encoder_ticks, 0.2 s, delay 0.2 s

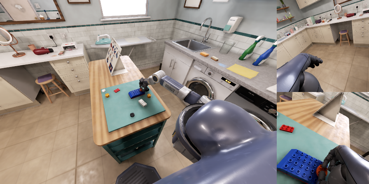R joints 73 64 -82 83 63 -53 21, 560 -378 46, 6 22 -97, 99 -16 2, 2, tips 18 34 106, 19 57 107, 6 43 74, -10 40 65, -21 39 59. L joints -37 -58 133 139 96 -90 27, 234 389 246, 35 -17 -92, -79 -58 -19, 96, tips 15 12 123, 21 -106 124, 4 -106 125, -13 -107 122, -28 -104 102. Torso joints 589. Base. Head -33 45. Camera 99 -45 592, 59 -38 -71, -55 -84 0
2883,2774,1111,2992,2764,1441,2283,2,18,34,106,19,57,107,6,43,74,-10,40,65,-21,39,59,1632,1393,3557,3628,3140,1030,2352,96,15,12,123,21,-106,124,4,-106,125,-13,-107,122,-28,-104,102,589,0,0,2048,1670,2563

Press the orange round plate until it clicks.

2881,2751,1101,2971,2753,1462,2266,1,17,35,106,18,60,109,6,43,75,-10,40,65,-21,39,59,1628,1390,3557,3630,3139,1031,2357,96,15,12,123,21,-106,124,4,-106,125,-13,-107,122,-28,-104,102,589,0,0,2048,1670,2563
